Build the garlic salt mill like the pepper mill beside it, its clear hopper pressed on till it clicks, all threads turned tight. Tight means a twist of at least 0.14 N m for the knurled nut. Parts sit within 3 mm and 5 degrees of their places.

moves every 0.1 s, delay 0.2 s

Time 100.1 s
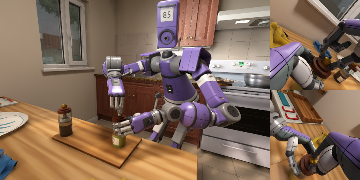C512 R483549378501600498521498402010t516529625i515564626m507544570r490542562e468518474 L484561378416534542545500590051t515487624i521423625m504421625r487423622e608557397

Rt486504500i513496500
Rt487507500i512494500
Rt495509500i506492500
Rt505513499i498488498 Lr501507499
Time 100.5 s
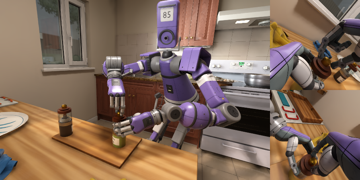C512 R483549378501600498521498402010t505529625i525564625m507544570r490542562e468518474 L484561378416534542545500590051t515487624i521423625m504421625r487423622e608557397

Rt512516497i493484495
Rt514510499
Ri493488495
Rt513510498
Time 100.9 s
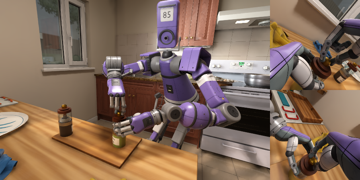C512 R483549378501600498521498402000t504537624i528557625m507544570r490542562e468518474 L484561378416534542544500590051t515488624i521423625m504421625r488423622e608557397

Rt513511496
Rt513513495i495486494
Rt513515495i495486494
Rt512516494i495485493
